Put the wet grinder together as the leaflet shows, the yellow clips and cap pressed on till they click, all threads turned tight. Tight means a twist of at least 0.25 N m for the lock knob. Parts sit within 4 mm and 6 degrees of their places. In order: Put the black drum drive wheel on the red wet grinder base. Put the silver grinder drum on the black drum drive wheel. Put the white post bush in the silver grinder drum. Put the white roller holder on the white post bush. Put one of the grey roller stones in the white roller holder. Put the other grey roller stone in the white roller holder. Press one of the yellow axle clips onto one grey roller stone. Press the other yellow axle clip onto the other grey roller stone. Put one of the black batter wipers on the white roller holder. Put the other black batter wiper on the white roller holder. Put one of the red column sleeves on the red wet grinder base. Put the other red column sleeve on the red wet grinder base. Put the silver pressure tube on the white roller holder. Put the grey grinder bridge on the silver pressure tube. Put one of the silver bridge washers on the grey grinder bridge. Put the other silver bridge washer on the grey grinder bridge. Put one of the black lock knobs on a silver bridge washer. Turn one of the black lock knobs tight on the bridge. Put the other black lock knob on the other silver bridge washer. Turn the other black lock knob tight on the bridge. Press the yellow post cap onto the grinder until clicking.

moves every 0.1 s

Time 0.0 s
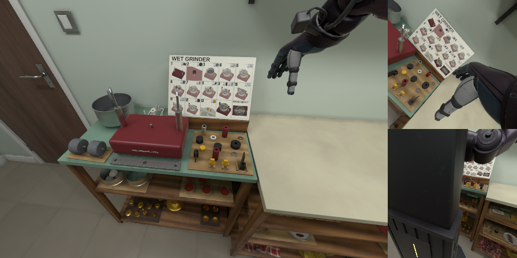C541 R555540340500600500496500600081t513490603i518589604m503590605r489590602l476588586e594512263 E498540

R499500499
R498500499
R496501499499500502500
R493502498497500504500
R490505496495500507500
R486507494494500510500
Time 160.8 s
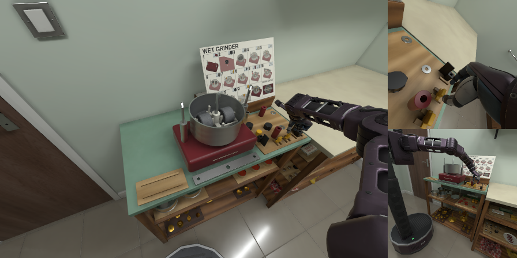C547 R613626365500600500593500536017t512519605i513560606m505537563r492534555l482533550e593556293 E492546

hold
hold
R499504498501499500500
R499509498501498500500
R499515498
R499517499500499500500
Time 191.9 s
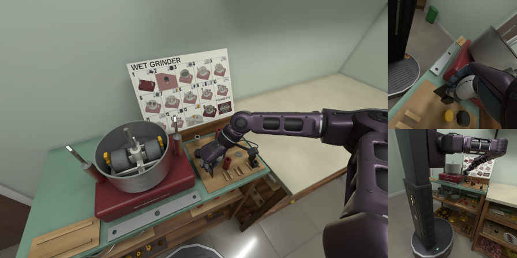C547 R515619315501600500407501462000t512534604i520545605m505546605r492534552l483533547e590556296 E492546

R491442497498500496500e496470502
R485439496498499495500r500500498l500500498e490468506
R479439495498499495500e483467509
R471443493497500494500e476467512
R464448491497500494500r500501498l500501499e466466515
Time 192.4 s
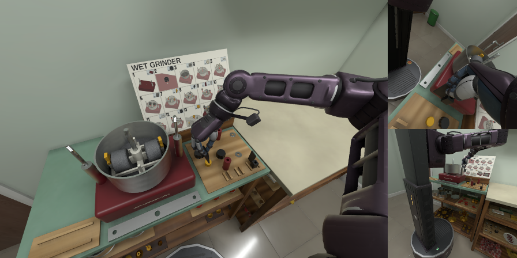C547 R508592313508600497408506462000t512534604i520545605m505546605r492534549l482533544e583540299 E492546

R455455488497499494500e459468516
R449461487498499495500e451469515
R444468485498500495500e446473513
R442474484498500495500r499501499l500501499e440477511
R440482484498500495500e438482508
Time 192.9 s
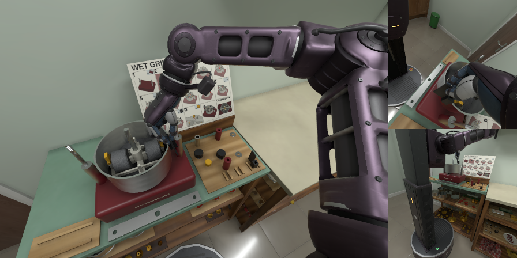C547 R482570306520598493409515461000t512534604i520545605m505546605r492535547l482534543e557525307 E492546

R440489484498500496500e438487504
R446503486498500496500e445496502
R456516488499500497500e454505502
R472526492499500498500e471511503
R486529496e485513504
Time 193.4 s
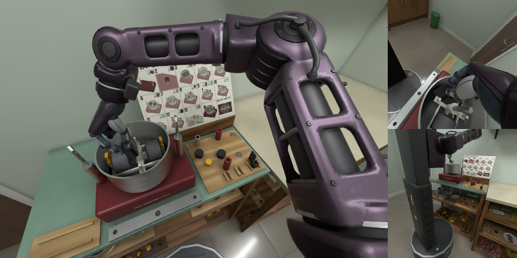C547 R458573300527596489411521460000t512534604i520545605m505546605r491535547l482535543e532524308 E492546

R496524499500500500500
R500516499
R500508499
hold
hold
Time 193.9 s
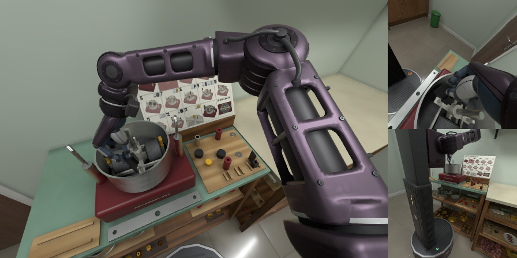C547 R457580300527596489411521460000t512534604i520545605m505546605r491535547l482535543e530528310 E492546

hold
R502502499500502502500
R505504498500504504500
R505505497
R504503497
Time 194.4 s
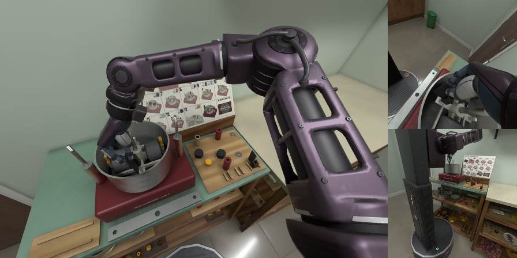C547 R458582300523597488409517463000t512534604i520545605m505546605r491535547l482535543e534528310 E492546

R503502497
R503501497
R503500497
R504500497500501501500
R504502497502501505500
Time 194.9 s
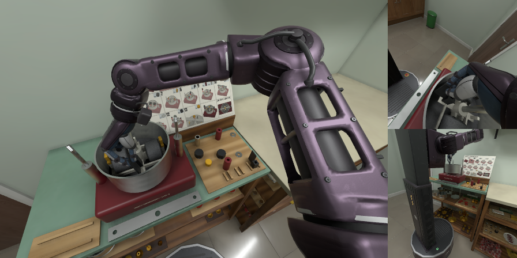C547 R461583299522597488408516464000t512534604i520545605m505546605r491535547l482535543e536528310 E492546

R505504497504500509500
R507505497506500513500
R507506497506500515500e528503500
R505504497504500511500e519502499
Rt503518493i498491497r500501500l500501500e508502500
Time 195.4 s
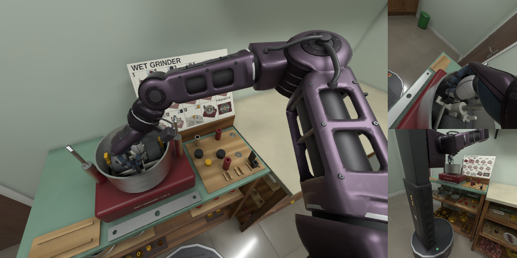C547 R463585298502600497407501464000t512534604i520545605m505546605r491535547l482535543e547529310 E492546

hold
hold
hold
R501506499502500504500
R502512498503500507500
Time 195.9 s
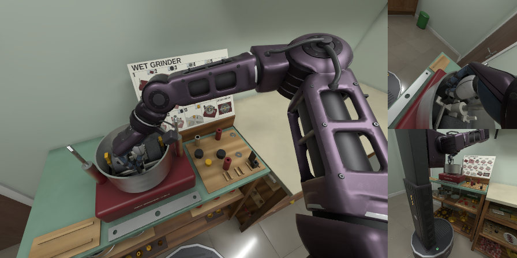C547 R463587298499600498407498464000t513534605i521545606m505546605r491536547l482536543e549530311 E492546

R503515498
R501513498
R499510499e499502501
R498507499e498499500
hold
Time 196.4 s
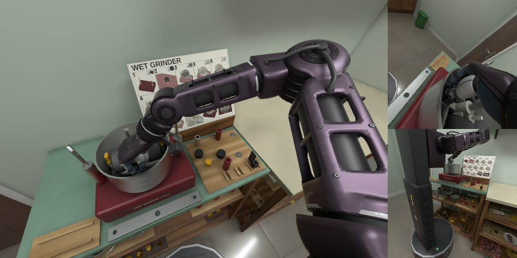C547 R463592298496600499407496464000t513534605i521545606m505546605r491536547l482536543e550533311 E492546

hold
hold
Rt502509497i498496498m500496498
Rt501500500i500499500m500499500
Rt500498500i500502500m500502500
Rt500496500i500504500m500504500
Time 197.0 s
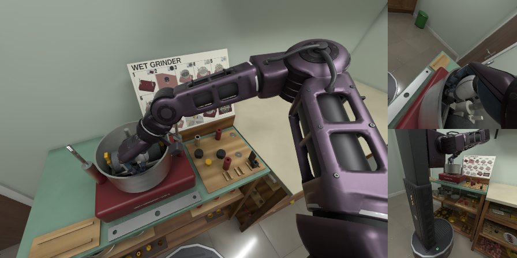C547 R463592298496600499407496464002t513532605i521546606m505547605r491536547l482536543e550533311 E492546

Rt500494500i501509500m500508500r500500501l500500501
Rt500494499i500507499m500506500r500497503l500498504
Ri499504499m500502500r500498505l500499503
Rt500499500i499500500r500499503l501498504
Rr500500502l500500502
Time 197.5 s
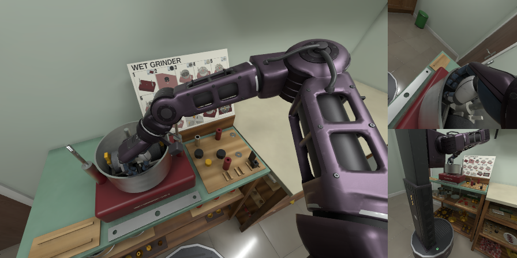C547 R463592298496600499407496464015t513526604i520553605m505553605r492534551l482533547e550533311 E492546

Rr500500502
Rl500500501
Rr500500502
Rr500500502l501500501
R499499499t500498500i500501500m500502500l501500501
R499493499r500500502
R501485499r500500501
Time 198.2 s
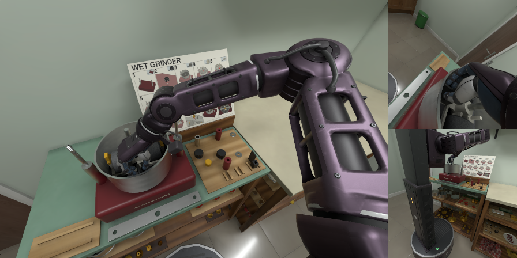C547 R463590298496600499407496464017t513524605i520553606m506554605r492534555l482533549e550532311 E492546

R507476498l500499501
R516472497
R535481499e537495489
R552494502e553504485
R561507506500501499500e560516482
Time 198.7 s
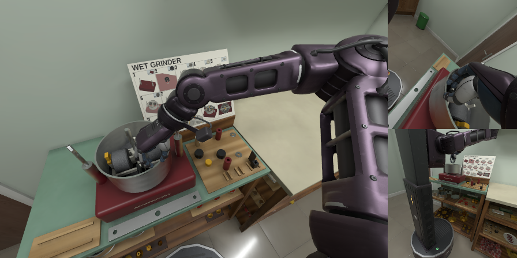C547 R480582298496600499407496465017t513524605i520554606m506554605r492534555l482533550e565530306 E492546

R563515509e559522478
R561519512e555523474
R558521514500501499500
R558522517500501498500
R559524519
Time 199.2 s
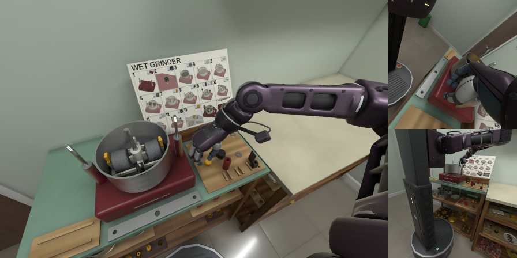C547 R510592306496600500406496466017t513524605i520554606m506554605r492534555l482533550e591542293 E492546

R557524521500501498500
R555524523e525517473
R554525525501501498500e518513478
R554526527e513509482
R553527528500501498500
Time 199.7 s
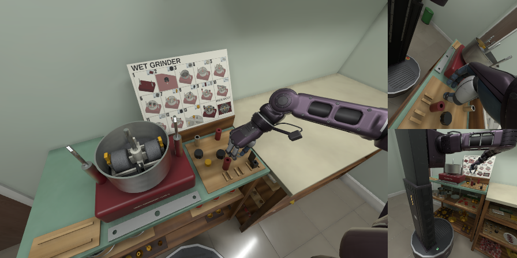C547 R538604318497600500405498468017t513524605i520554606m506554605r492534555l482533550e603550281 E492546

R550526530500501498500
R545526531
R538525529
R529524524501500498500
R521521519
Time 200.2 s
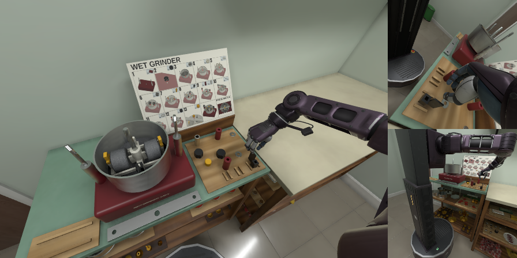C547 R558616332499600500405499469017t513524605i520554606m506554605r492534555l482533550e602555282 E492546

R512518513
R505514506
R501508501
hold
hold
R499499500500501500500
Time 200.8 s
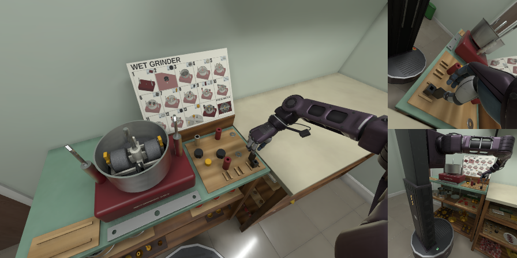C547 R560621334500600500405500469017t513524605i520554606m506554605r492534555l482533550e600557285 E492546

hold
hold
R499500499
Re499495501
R499504498
R499508498500500499500
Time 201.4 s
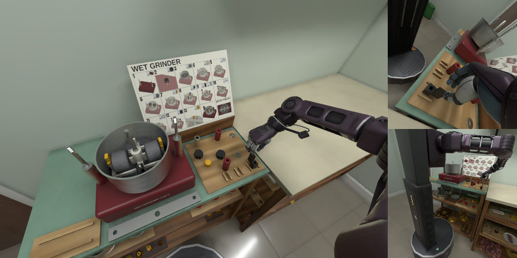C547 R560624334499600500405499469017t513524605i520554606m506554605r492534555l482533550e600558285 E492546

R499514498
R499515499
R499513499
R499508499
R499504499
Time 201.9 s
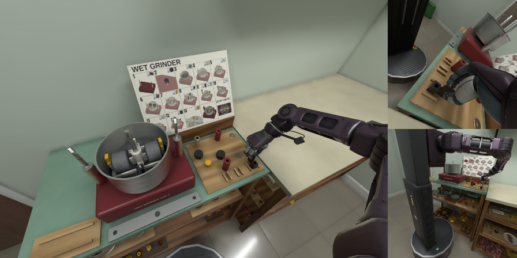C547 R560630334500600500405500469017t513524605i520554606m506554605r492534555l482533550e599561286 E492546

hold
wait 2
Rt500506500i500494500m500495500
hold
Rt500506500i500493500m500495500
Rt500505500i499493500m500495500
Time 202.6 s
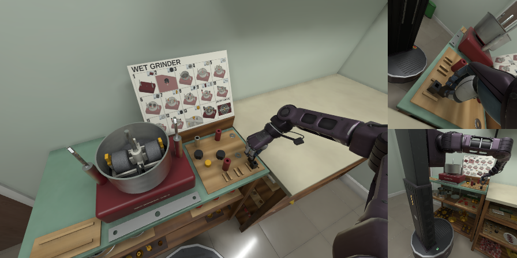C547 R560630334500600500405500469007t513530605i520548606m506550605r492534555l482533550e599561286 E492546

Rt500505500i499494499m500495500
Rt500505500m500495500
Rt500503499m500499500
Rt501510496i499494498m499497498r500500499l500500499
Rt502516493i498491497m499494496r500500497l501500498
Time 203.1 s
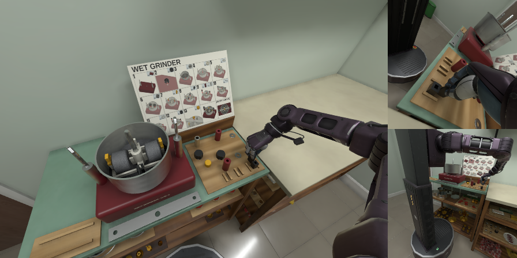C547 R560630334500600500405500469001t513532605i520544606m505546606r492534555l482533550e599561286 E492546

Rt502520492i497489496m499492495
Rt502519492l501500498
Rr500500498l501500498
R499496500r500500498
R499489500r500500498l500500498
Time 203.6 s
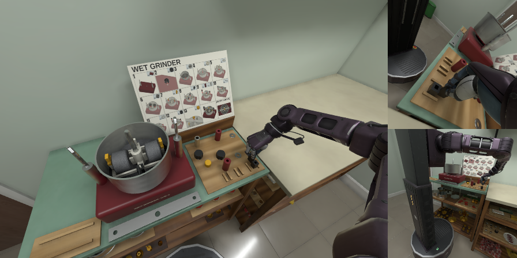C547 R560630334500600500405500469000t512533604i520543606m505545605r492533552l483533547e599561286 E492546

R497478501
R494467502501500501500t503518492r500500498l500500498
R487458507501499502500
R477452512501499502500
R466450517501499503500r500501498l500501499e486481516
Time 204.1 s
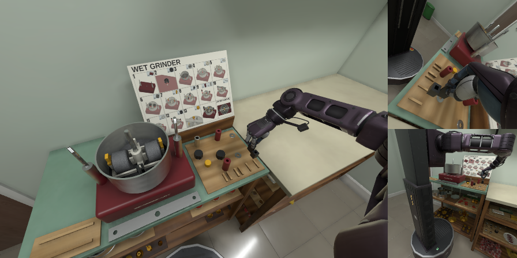C547 R555613337498600502405499469000t512533604i520543606m505545605r492533549l482533544e599556286 E492546

R458454519501499503500e480479522
R453459520501499503500
R448463519502499504500
R445466516502499504500
R443468513502499504500
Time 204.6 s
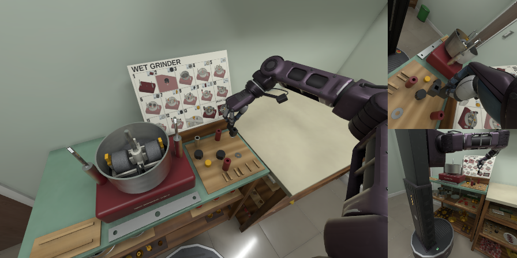C547 R532592347492600504406494467000t512533604i520543606m505545605r492534548l482534544e587547298 E492546

R442470510502499504500e467485521
R441472507502498504500
R441473504502498504500r499501499l500501499
R440474501502499505500
R439475498503499505500e465489513
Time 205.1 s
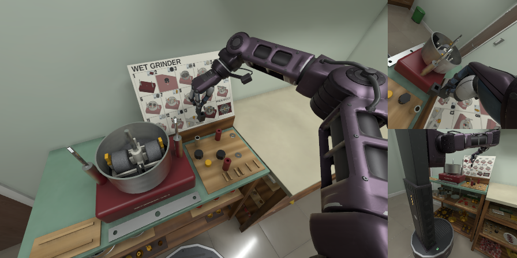C547 R502578351485599506407488464000t512533604i520543606m505545605r491535547l482534543e569541308 E492546

R438476494503499505500e465486510
R438477489502499504500e465486507
R438480484502499504500e465489506
R440485478502499504500e469491504
R443491471502499504500e473491502
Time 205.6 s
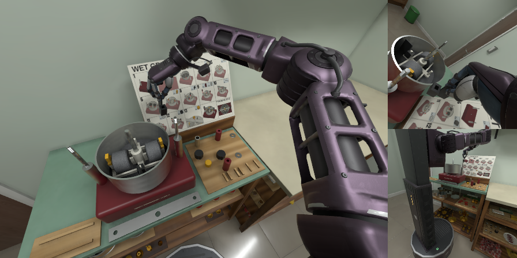C547 R471568345478597509409484462000t512533604i520543606m505545605r491535547l482535543e551535311 E492546

R451503467502499504500
R462518467502499503500
R476528473501499503500
R488531483
R496528491e502512503
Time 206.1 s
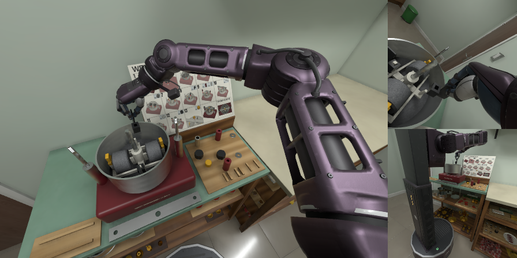C547 R454576332474596511411480460000t512533604i520543606m505545605r491535547l482535543e545537313 E492546

R499521495e501508502
R499513497e501505501
hold
Rt504518493i497489495r500501500
R500500499
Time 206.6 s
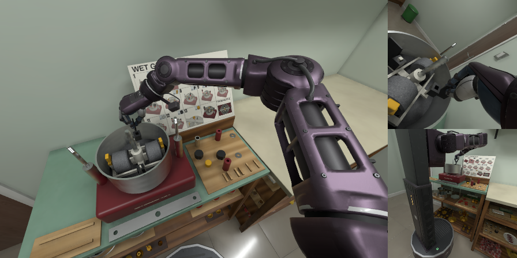C547 R453583331473596511411480460000t512533604i520543606m505545605r491535547l482535543e546540313 E492546

hold
hold
hold
R499499499499501501500
R499499499498502502500
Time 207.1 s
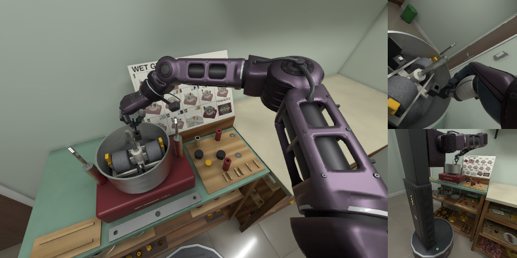C547 R453583332473596510411479461000t512533604i519544606m505545605r491536547l482535543e546540313 E492546

R499500499497503503500
R499500499496504504500
R499500500495505504500
R500499500496504503500
hold
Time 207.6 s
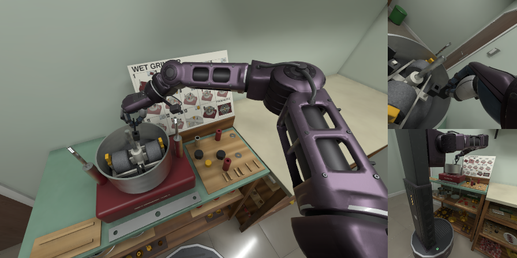C547 R453583332468595506410471468000t512533604i519544606m505545605r491536547l482535543e548542314 E492546

hold
R499500498500500500500
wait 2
R497501500
R495502500499500500500
R495503500
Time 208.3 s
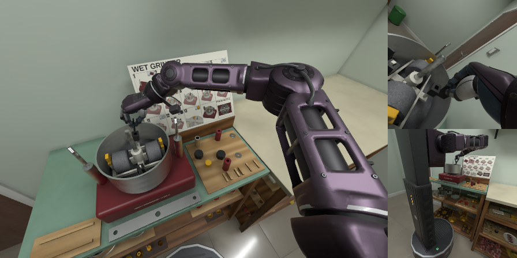C547 R453583332468594505410471469000t512533604i519544606m505545605r491536547l482535543e547543314 E492546

R496502501
R496501501
R495500501
R495500501
R495501501500500499500
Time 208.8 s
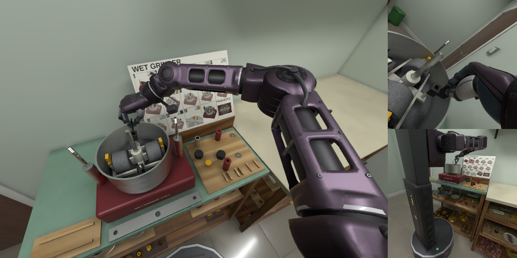C547 R451584333468595505410471469000t512533604i519543606m505545605r491536547l482535543e545544314 E492546

R494502500498500495500
R494504500497500491500
R492505501495500486500
R492505501494500484500
R494503500496500489500
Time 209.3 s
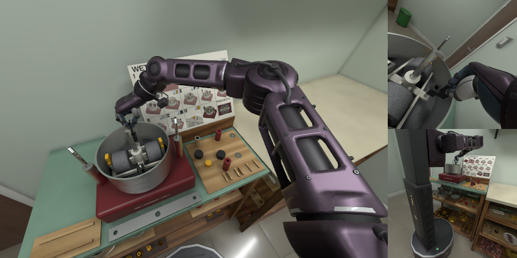C547 R448586334484599498406484470000t512533604i519543606m505545605r491536547l482535543e535542314 E492546

Rt502518493m500493497
hold
hold
R499500499
hold
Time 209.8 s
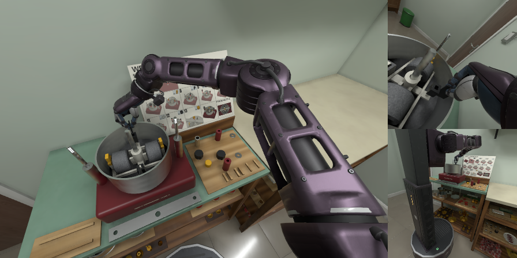C547 R448587334488599496405487470000t512533604i519543606m506546605r491536547l482535543e533541314 E492546

R499501499500500499500
R498505499499500496500
R496511500498500493500
R496514499498500495500
R498514499
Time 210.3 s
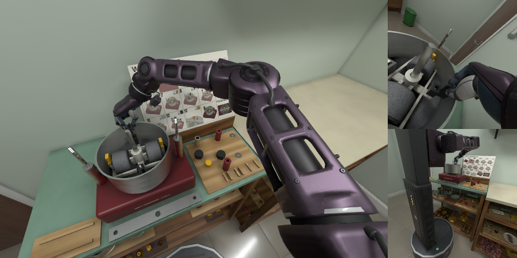C547 R447591334494600494405493471000t512533604i519543606m506546605r491536547l482535543e529543314 E492546

R500511499
R500507499
hold
hold
hold
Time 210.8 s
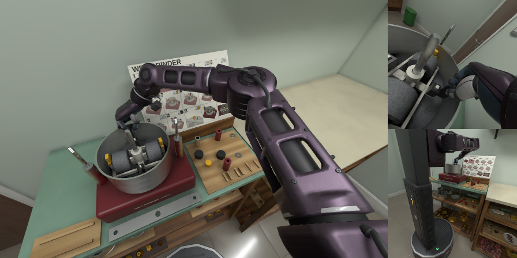C547 R447594334494600494405493471000t512533604i519543606m506546605r491536547l482535543e528545314 E492546

Rt504518493m499492496
hold
R500500499500501499500
R500500499500502499500
R500500499500503500500
